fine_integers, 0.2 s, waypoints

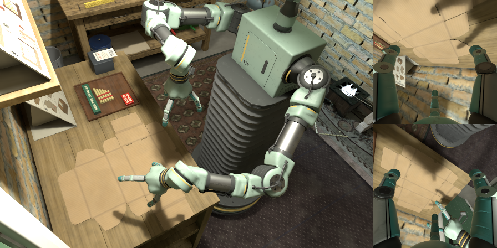R 453 7 1120, 0 0 -100, 0 100 0, 142, tips 0 -82 147, 71 41 147, -71 41 147. L 663 147 973, 35 -52 -78, 7 84 -53, 142, tips 0 82 147, 71 -41 147, -71 -41 147. Base. Camera 791 547 1860, -36 -49 -79, -86 51 7
45265,687,111951,-45,-31382,3,14210,0,-8182,14668,7070,4080,14674,-7069,4080,14675,66252,14684,97312,-508,26633,-7872,14210,0,8200,14658,7104,-4104,14655,-7107,-4104,14654,0,0,0

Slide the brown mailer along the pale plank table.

45254,599,111967,-48,-31394,-14,14210,0,-8180,14669,7068,4079,14675,-7068,4079,14675,66279,16389,95232,790,26919,-6491,14210,0,8202,14656,7109,-4107,14652,-7110,-4105,14652,-7,52,6
